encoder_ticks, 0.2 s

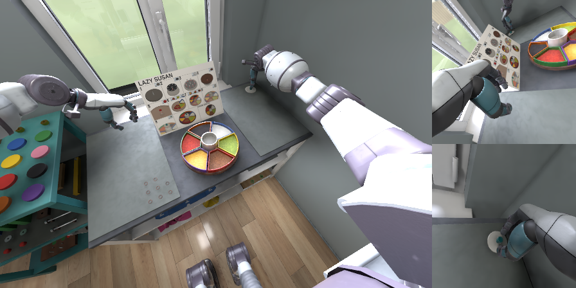R joints 84 42 -49 51 39 -58 39, 942 -583 82, -2 0 -100, 85 -53 -2, 33, tips 22 31 153, 30 84 155, 6 85 154. L joints 118 54 -104 100 99 -40 -18, 749 184 197, 0 0 -100, -53 85 0, 42, tips 22 -27 153, 34 -89 155, 9 -90 155. Torso joints 437. Base. Head -22 56. Camera 202 -26 673, 51 -20 -83, -37 -93 0
3000,2529,1495,2627,2488,1393,2491,33,22,31,153,30,84,155,6,85,154,3387,2662,861,3185,3170,1593,1848,42,22,-27,153,34,-89,155,9,-90,155,437,0,0,2048,1803,2691

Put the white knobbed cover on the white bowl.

3009,2516,1499,2579,2506,1436,2433,34,21,31,153,30,84,155,6,86,154,3387,2663,861,3185,3171,1593,1847,43,22,-27,153,34,-89,155,9,-89,155,437,0,0,2048,1805,2691
